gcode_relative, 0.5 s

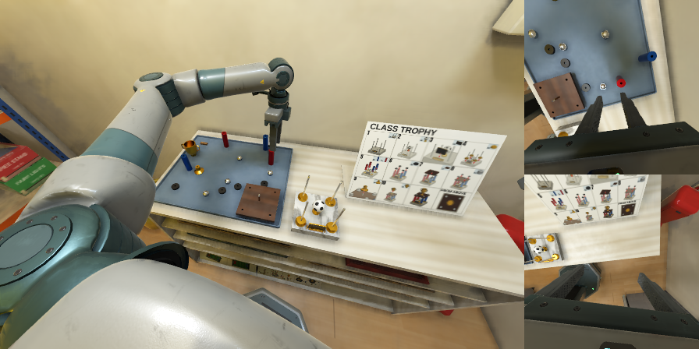R 527 -372 355, 0 0 -100, 0 -100 0, 128. L 640 250 155, -1 0 -100, 99 12 -1, 42. Head 28 49. Camera 125 36 605, 58 31 -75, 47 -88 0

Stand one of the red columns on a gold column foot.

T1 G91 G1 X0.0 Y0.3 Z0.1
T2 G91 G1 X14.5 Y14.4 Z-29.1
